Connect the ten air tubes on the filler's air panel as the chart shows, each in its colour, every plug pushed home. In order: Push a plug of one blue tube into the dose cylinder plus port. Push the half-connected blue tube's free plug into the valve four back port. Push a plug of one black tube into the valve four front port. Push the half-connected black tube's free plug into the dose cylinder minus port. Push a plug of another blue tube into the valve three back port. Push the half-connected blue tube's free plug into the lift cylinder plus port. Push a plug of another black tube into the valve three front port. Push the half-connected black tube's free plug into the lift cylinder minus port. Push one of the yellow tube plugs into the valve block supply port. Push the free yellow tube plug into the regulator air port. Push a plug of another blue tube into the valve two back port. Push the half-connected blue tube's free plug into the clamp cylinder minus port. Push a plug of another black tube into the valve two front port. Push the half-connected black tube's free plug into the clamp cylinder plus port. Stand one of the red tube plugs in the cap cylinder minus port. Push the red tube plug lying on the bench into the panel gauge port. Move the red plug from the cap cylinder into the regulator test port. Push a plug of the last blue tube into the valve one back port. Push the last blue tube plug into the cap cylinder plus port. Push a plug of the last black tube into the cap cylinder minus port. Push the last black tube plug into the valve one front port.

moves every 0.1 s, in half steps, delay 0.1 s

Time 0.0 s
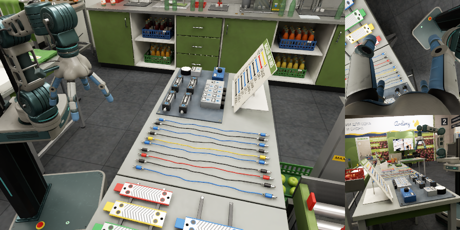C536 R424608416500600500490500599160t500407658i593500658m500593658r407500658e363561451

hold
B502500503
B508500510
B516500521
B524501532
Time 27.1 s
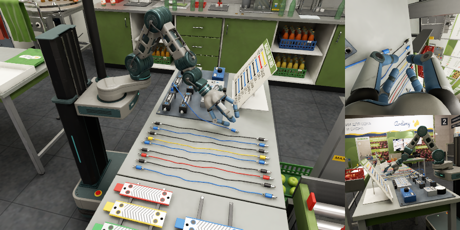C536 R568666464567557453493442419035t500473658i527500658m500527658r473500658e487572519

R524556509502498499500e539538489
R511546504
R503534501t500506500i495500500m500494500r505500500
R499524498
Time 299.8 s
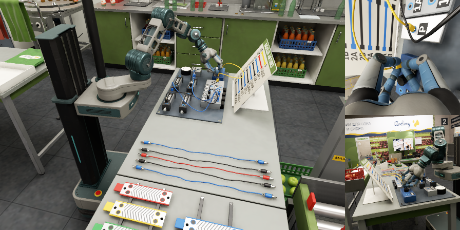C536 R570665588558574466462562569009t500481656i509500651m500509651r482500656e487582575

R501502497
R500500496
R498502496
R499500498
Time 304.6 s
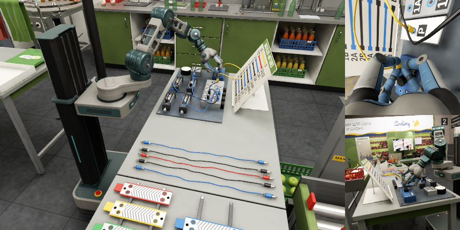C536 R570665588558574466462561569010t500481656i509500651m500509651r482500656e487582574

R499500503r523497486
R501504502r523497486
R501504502r523497486
Rr523497486
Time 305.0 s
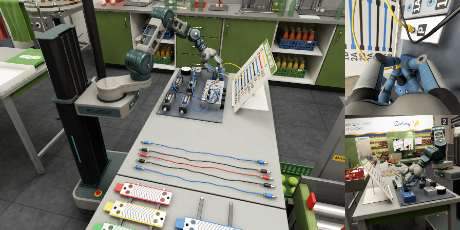C536 R570665588558574466462562569010t500481656i509500651m500509651r482500656e487582575

R499506503t501515492r523497486
R499504503t501515492r523497486
R500502504t501515492r523497486
Rt501515492r523497486
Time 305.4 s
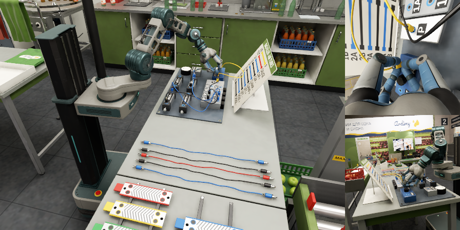C536 R570665588558574466462562569010t500480656i509500651m500509651r482500656e487582575

R500500504r523497487
R500498504r522497487
R502502504r522497487
R503504501t501515493r522497487
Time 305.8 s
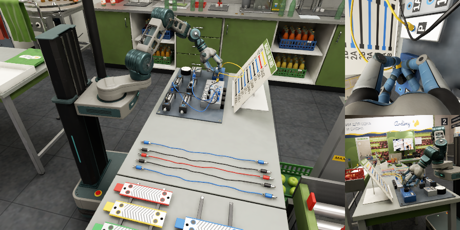C536 R570665589558574466462562569010t500480656i509500651m500509651r482500656e487583576

R502506499r522496487
Rt501515492r522496487
R499506498t501515492r522496487
Rt501515492r522496487
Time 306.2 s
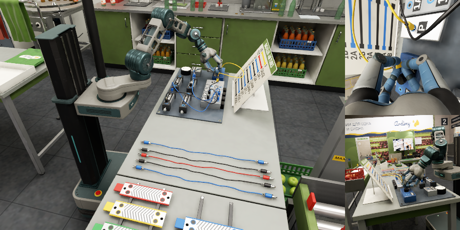C536 R570665589558574466462562569010t500480656i509500651m500509651r482500656e487583576

R499508498t501515492r522496487
Rt501515492r522496487
Rr522496487
Rt501515493r522496487
Rt501515493r522496487
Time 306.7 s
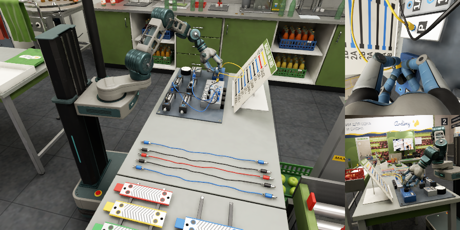C536 R570665589559574466462562569010t500480656i509500651m500509651r482500656e487583576

Rt501515493r522496487
R504508498t501516492r522495487
R506506495498498501500t501516492r522495487
R507504492t501516492r522495487
R507502490500500500500t501516492r522495487
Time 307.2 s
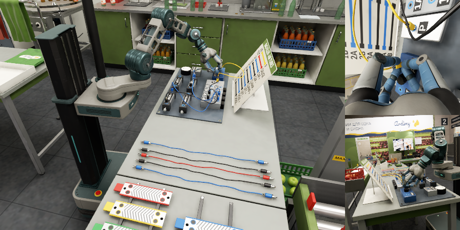C536 R571665589559574466461562568010t500480656i509500651m500509651r482500656e487583576

R505502491t501516492r522495487
R503500492t501515492r522495487
R501502493t501515492r522495487
R499504494t501515492r522495487
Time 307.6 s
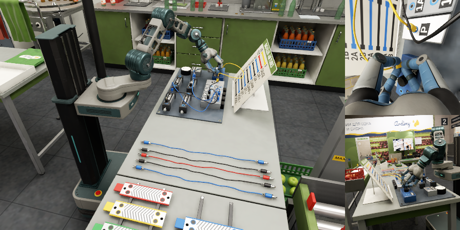C536 R571665588559574466462562568010t500480656i509500651m500509651r482500656e488583575

R497504499t501515492r522495487
Rt501515492r522495487
R498506501t501515493r522495488
R497504499t501515493r522495488
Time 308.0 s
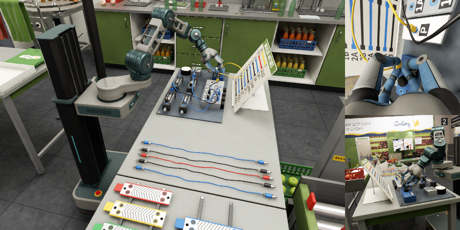C536 R571665588559573466462562568010t500480656i509500651m500509651r482500656e487582575

R496502495t501515493r522495488
R497502497t501516492r522495487
Rt501516492r522495487
R497500499t501516492r522495487
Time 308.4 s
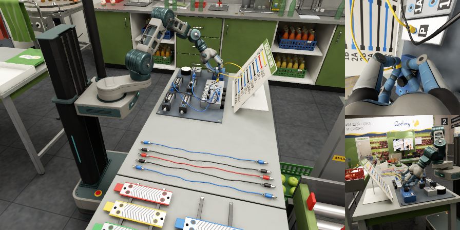C536 R571665587559573466462562568010t500480656i509500651m500509651r482500656e487582575

Rt501516492r521495487
R497498499t501515492r521495487
R498500501t501515492r521494487
R498502501t501516492r521494488
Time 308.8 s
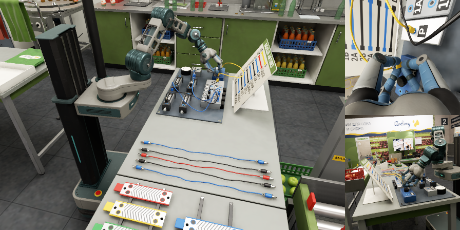C536 R570665587559574466462562568010t500480656i509500651m500509651r482500656e487582575

R498504501t501516492r521494488
R500506500t501516492r521494488
Rt501516492r521494488
R500506500t501516492r521494488
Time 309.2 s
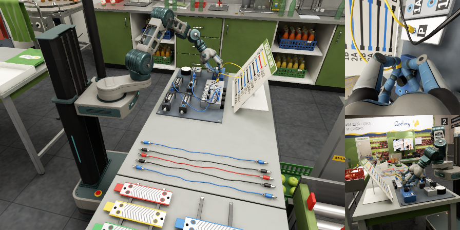C536 R570665587559573466462562568010t500480656i509500651m500509651r482500656e487582575

R499504503t501516492r521494488
R496502502t501516492r521494488
Rt501516492r521494488
R499502503t501516492r520494488
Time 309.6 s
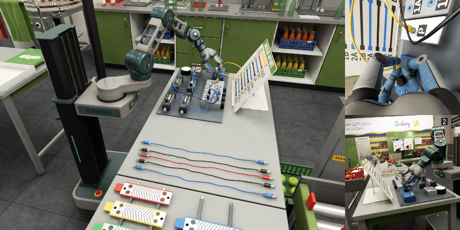C536 R570665588559573466462562568010t500480656i509500651m500509651r482500656e487582575

R498500505t501516492r520494488
R499502503t501516492r520494488
R499504503t501516492r520494488
Rt501516492r520494488
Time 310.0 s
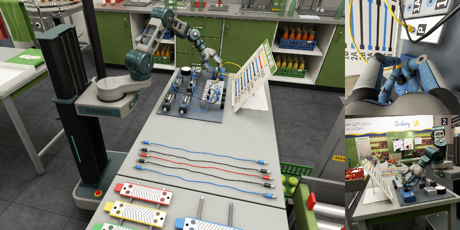C536 R570665588559573466462562568010t500480656i509500651m500509651r482500656e487582575

R500506500t501516492r520494488
Rt501516492r520494488
R500502500t501516492r520494488
R499502503t501516492r520494488
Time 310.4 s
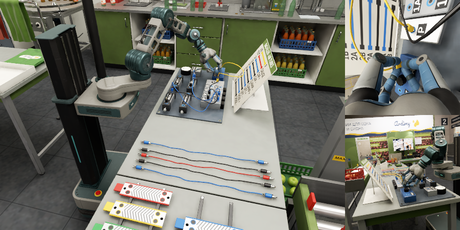C536 R570665588559573466462562568010t500480656i509500651m500509651r482500656e487582575

Rt501516492r520493488
R498504501t501516492r520493489
R500506500t501516492r520493489
Rt501516492r520493489
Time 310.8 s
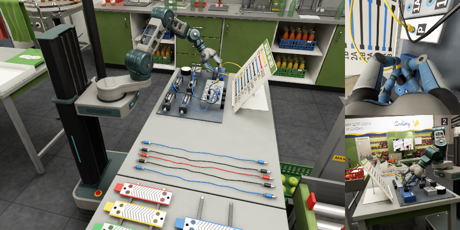C536 R570665588559573466462562568010t500480656i509500651m500509651r482500656e487582575

R501506502t501516492r520493489
R500504504t501516492r520493489
Rt501516492r519493489
R500504500t501516492r519493489
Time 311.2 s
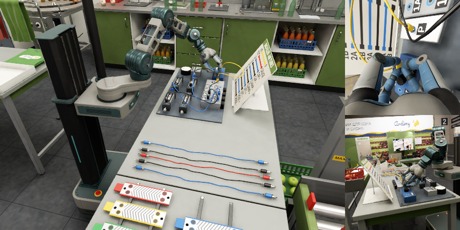C536 R570665588559573466462562568010t500480656i509500651m500509651r482500656e487582576

Rt501516492r519493489
R500506500t501516492r519493489
R500508500t501516492r519493489
Rt501516492r519493489
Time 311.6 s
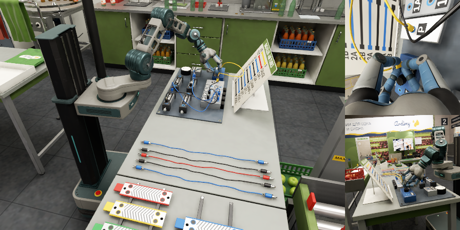C536 R570665588559573466462562568010t500480656i509500651m500509651r482500656e487582576

R501506502t501516492r519493489
R502504504t501516492r519493489
Rt501516492r519493489
R501506502t501516492r519493489
Rt501516492r519493489
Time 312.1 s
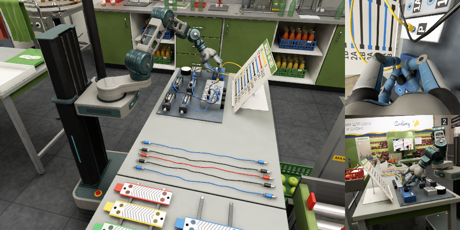C536 R570665588559573466462562568010t500480656i509500651m500509651r482500656e487583576

R500508500t501516492r519493489
Rt501516492r519492489
R502506504t502516492r519492489
Rt502516492r519492489
Rt502516492r518492489
R503506501t502516492r518492489
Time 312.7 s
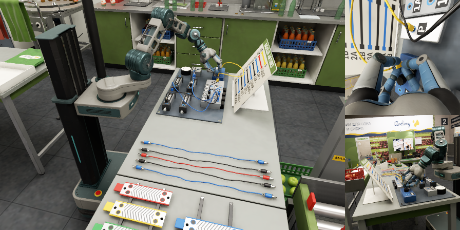C536 R570665588559573466462562568010t500480656i509500651m500509651r482500656e487583576

Rt502516492r518492489
R500506500t502516492r518492490
R501506502t502516492r518492490
R506504504t502516492r518492490
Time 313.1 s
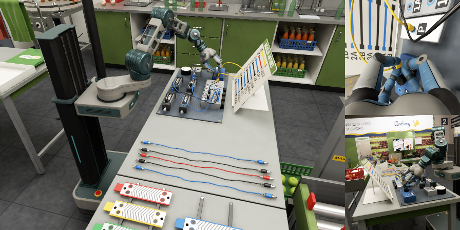C536 R570665588559573466462562568010t500480656i509500651m500509651r482500656e487583576

R507502506t502516492r518492490
R506502504t502516492r518492490
R505500502t502516492r518492490
Rt502516492r518492490
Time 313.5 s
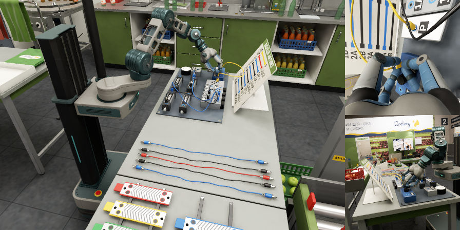C536 R571665589559574466462562568010t500481656i509500651m500509651r482500656e487583576

R502504499t502516492r518492490
R499506498t502516492r518492490
Rt502516492r518492490
R497506499t502516492r518492490
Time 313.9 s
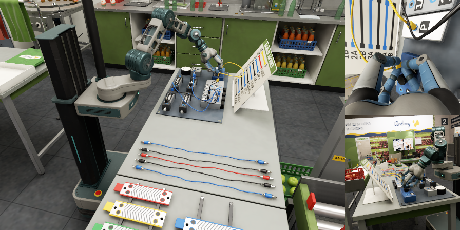C536 R571665589559573466462562568010t500480656i509500651m500509651r482500656e487583576

R498504496t502516492r518492490
R500502496t502516492r518492490
R502502495t502516492r518492490
R502502495t502516492r518492490
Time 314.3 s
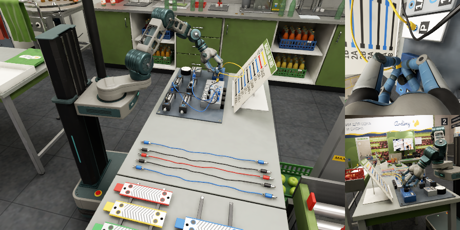C536 R571665589559574466462562568010t500481656i509500651m500509651r482500656e487583576

R502500495t502516492r518491490
R502502495t502516492r518491490
R502504495t502515492r518491490
R501504497t502515492r518491490
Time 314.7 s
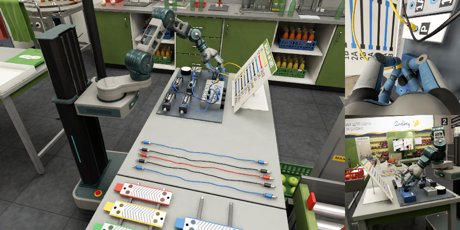C536 R571665588559574466462562568009t500481656i509500651m500509651r482500656e488583575

R500506500t502515492r518491490
Rt502515492r518491490
R500504496t502515492r518491490
R500502496t502515492r518491490
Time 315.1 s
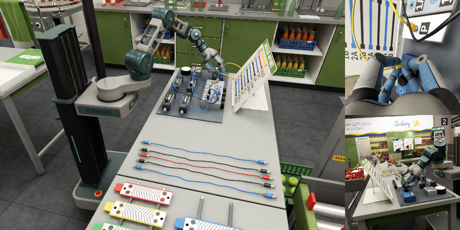C536 R571665588559573466462562568009t500481655i509500651m500509651r482500656e488583575

Rt502515492r518491490
R500500496t502515492r518491490
R501500493t502515492r518491490
R501502493t502515492r518491490
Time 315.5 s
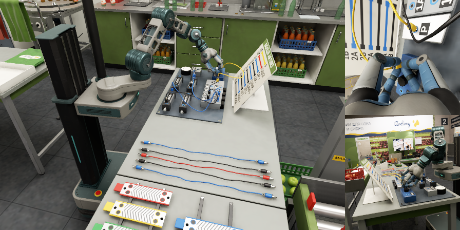C536 R571665588559574466461562568009t500481655i509500651m500509651r481500656e488582575

R498504496t502515493r518491490
Rt502515493r518491490
Rt502515493r519491490
Rt502515493r519491490
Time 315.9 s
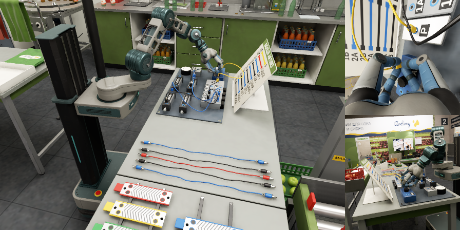C536 R571665587559573466462562568009t500481656i509500651m500509651r481500656e487582575

Rt502515492r519491490
Rt502515492r519491490
R502506499t502515492r519491490
Rt502515493r519491490
R499506498t502515493r519491490
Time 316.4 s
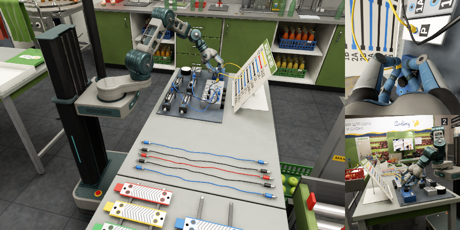C536 R571665587559573466462562568009t500481656i509500651m500509651r481500656e488583575

Rt502515493r519491490
Rt502515492r519491490
Rt502515492r519491490
Rt502515492r519491490
Rt502515493r519491490
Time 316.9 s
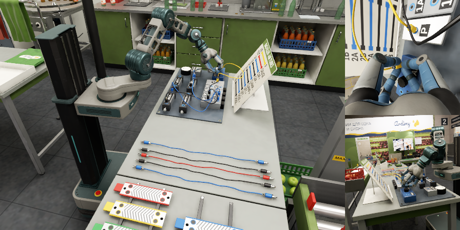C536 R571665587559573466462562568009t500481656i509500651m500509651r481500656e487582575

Rt502515493r519491490
Rt502515493r519491490
Rt502515492r519491490
Rt502515492r519491490
R500504500t502515492r519491490
R500498500t502515493r519491490
R499492498t502515493r519491490
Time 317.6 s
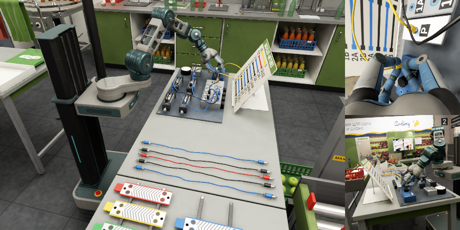C536 R571665587559573466462562568009t500481656i509500651m500509651r481500656e487582575

R499486498t502515493r519491490
R500488500t502514492r519491489
Rt502514492r519491489
Rt502514492r519491489
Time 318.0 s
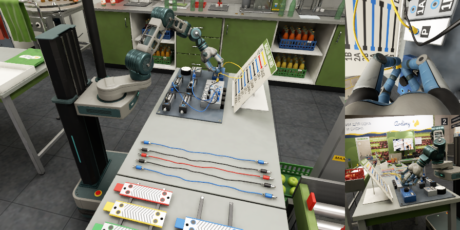C536 R571663587559574466462562568009t500482656i509500651m500509651r481500656e487582574

Rt502514493r520491489
R500498500t502514493r520492489
Rt502514493r520492489
Rt502514493r520492489
Rt502514493r520492488
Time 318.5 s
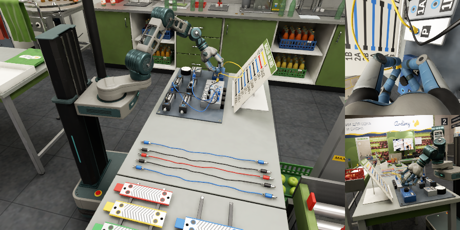C536 R571663587559574466462562568008t500482655i509500651m500509651r481500656e487582574

Rt502514493r520492488
Rt502514493r520492488
Rt502514493r520492489
Rt502513493r521492489
R500500500506504493500t502513493r521492489
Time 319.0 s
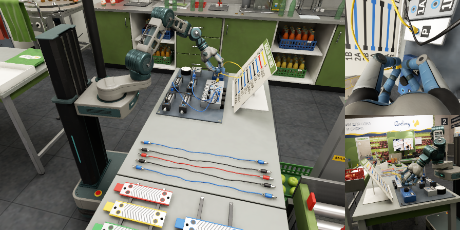C536 R571663587559574466462562568008t500482655i509500651m500509651r481500656e487582574

R498500501512508482500t502513493r521492488
R497500499515510476500t502513493r521492488
R498502501517512475500t502513493r521492488
R499506503515512476500t502513493r521492488
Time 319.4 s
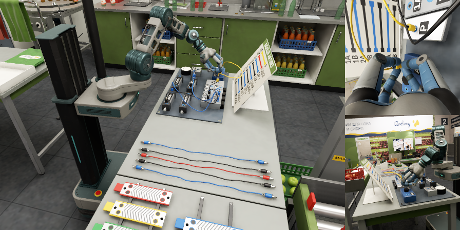C536 R571663587567567469476559577008t500482655i509500651m500509651r481500656e485580574

R499510503514510478500t502513493r521492488
R498506501509506487500t502513493r521492488
Rt502513493r521492488
R500500500t502513493r521492488
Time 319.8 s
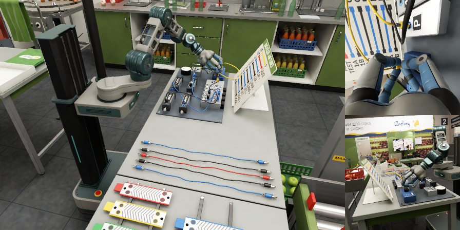C536 R571664588572562470486555582008t500482655i509500651m500509651r481500656e484581575

Rt502513493r521492488
Rt502513493r521492488
Rt502513494r522492488
Rt502513494r522492488
Rt502513494r522492488
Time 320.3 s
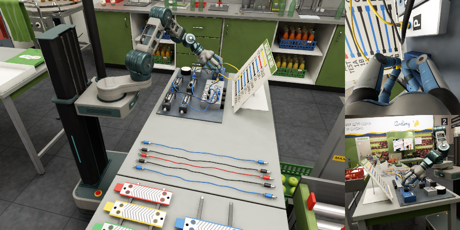C536 R571664588572562470486555582008t500482655i509500651m500509651r481500656e484581575

Rt502513493r522492488
R500502500499500498500t502513493r522492488
R500506500t502513493r522492488
R500508500t502513494r522492488
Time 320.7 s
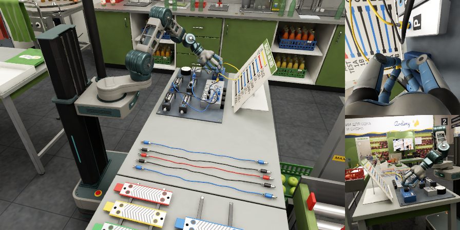C536 R571665588573562470486556582008t500482655i509500651m500509651r481500656e484582576

R500508500t502513494r522492488
R499506498t502513494r522492488
R500508500t502513493r522492487
R500510500t502513493r522492487
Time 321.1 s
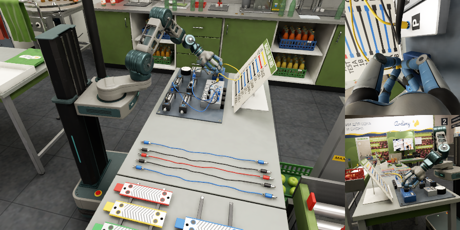C536 R571666588573561470487556582009t500482656i509500651m500509651r481500656e485582576

R500512500t502513493r522492487
Rt502513494r522492488
Rt502513494r522493488
Rt502513494r522493488
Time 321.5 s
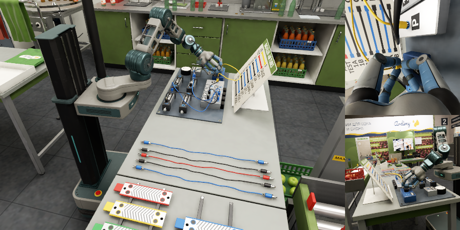C536 R571666588573561470487556582009t500482655i509500651m500509651r481500656e485582576

Rt502514493r522493487
Rt502514493r522493487
Rt502513493r522493487
Rt502513494r522493488
Rt502513494r522493488
Rt502513494r522493488
R500510500t502514493r522493487
R500508500t502514493r522493487
Rt502513494r522493488
R501508497t502513494r522493488
Rt502513494r522493488
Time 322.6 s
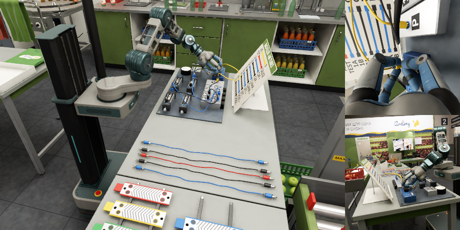C536 R571666588573561470487556582009t500482656i509500651m500509651r481500656e485582576

R503508497t502513493r522493487
R502508495t502514493r522493487
R502508495t502514493r522493487
Rt501513494r522493487
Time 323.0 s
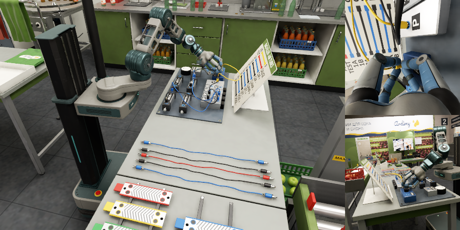C536 R572666588573561471487556582009t500482655i509500651m500509651r481500656e485582576

Rt501513494r523493487
Rt501513494r523493487
Rt501513493r523493487
Rt501513493r523493487
Rt501513493r523493487
Rt501513494r523493487
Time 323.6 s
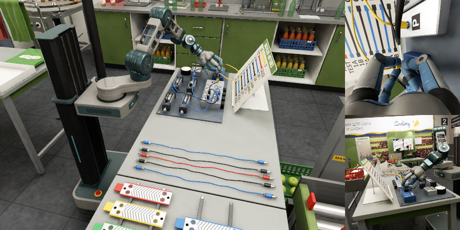C536 R572666588573561471486555582009t500482655i509500651m500509651r481500656e485582576

Rt501513494r523493487
Rt501513494r523493487
Rt501513494r523493487
Rt501513494r523493487
R503506497t501513494r523493487
Rt501513494r523493487
R502504495t501513494r523493487
R501502493t501513493r523493487
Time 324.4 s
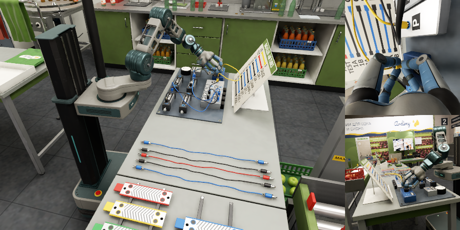C536 R572666588573562470486556582009t500482656i509500651m500509651r481500656e485582576

Rt501513494r523493487
R501502497t501513494r523493487
R498500501t501513494r523493487
R496502500t501513494r523493487
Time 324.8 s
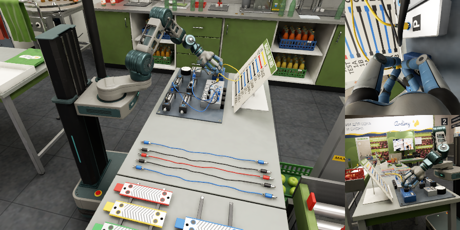C536 R572666587573562470486556582009t500482656i509500651m500509651r481500656e485582575

R498504501t501513494r523493487
Rt501513494r523493487
R499506503t501513494r523493487
Rt501513494r523493487
